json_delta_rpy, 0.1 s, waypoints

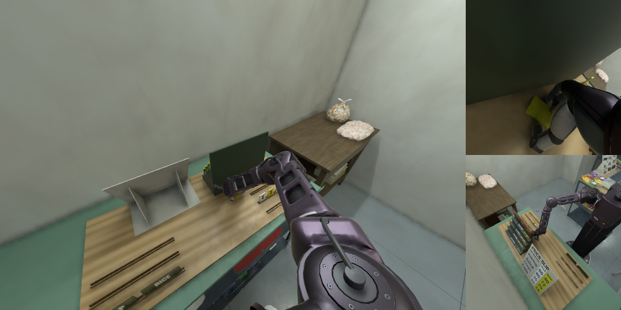R 522 -364 11, 4 2 -100, 49 -87 0, 30, tips 12 10 91, 13 69 91, 5 36 62, -8 34 56, -18 33 50. Base. Camera 120 -54 686, 63 -46 -63, -59 -81 0

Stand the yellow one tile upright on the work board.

{"arm": {"position": {"x": -0.1, "y": 0.1, "z": -0.9}, "rotation": {"roll": 0.3, "pitch": 0.1, "yaw": 0.4}, "grip": 0.27, "thumb": {"thumb_x": 1.0, "thumb_y": 5.1, "thumb_z": 0.0}, "index": {"index_x": 1.2, "index_y": -6.1, "index_z": 0.0}, "middle": {"middle_x": -0.1, "middle_y": -0.1, "middle_z": 0.6}, "little": {"little_x": 0.4, "little_y": -0.9, "little_z": -0.9}}, "base": {"forward": 0.0, "left": -0.1, "turn_left": 0.0}}
